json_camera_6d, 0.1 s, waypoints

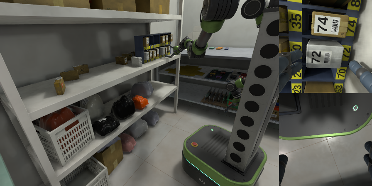R 778 171 1132, 6 91 41, -60 -30 74, 126, tips 0 -75 146, 12 74 147, -12 74 147. L 276 -432 1446, -77 -13 62, 14 92 36, 79, tips 0 49 145, 12 -47 147, -12 -47 147. Base. Camera 1114, -6 -91 -41
{"right": {"position": [0.778, 0.171, 1.132], "rotation": [-0.796, 0.291, -0.530, -0.602, -0.299, 0.740], "gripper": 0.126, "thumb": [0.000, -0.075, 0.146], "index": [0.012, 0.074, 0.147], "middle": [-0.012, 0.074, 0.147]}, "left": {"position": [0.276, -0.432, 1.446], "rotation": [0.624, -0.363, 0.692, 0.137, 0.923, 0.361], "gripper": 0.079, "thumb": [0.000, 0.049, 0.145], "index": [0.012, -0.047, 0.147], "middle": [-0.012, -0.047, 0.147]}, "base": [0.000, 0.000, 0.000]}

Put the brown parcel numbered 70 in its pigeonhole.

{"right": {"position": [0.778, 0.171, 1.132], "rotation": [-0.796, 0.292, -0.530, -0.602, -0.300, 0.740], "gripper": 0.126, "thumb": [0.000, -0.075, 0.146], "index": [0.012, 0.074, 0.147], "middle": [-0.012, 0.074, 0.147]}, "left": {"position": [0.284, -0.430, 1.440], "rotation": [0.615, -0.359, 0.702, 0.136, 0.925, 0.353], "gripper": 0.080, "thumb": [0.000, 0.050, 0.145], "index": [0.012, -0.047, 0.147], "middle": [-0.012, -0.047, 0.147]}, "base": [0.000, 0.000, 0.000]}
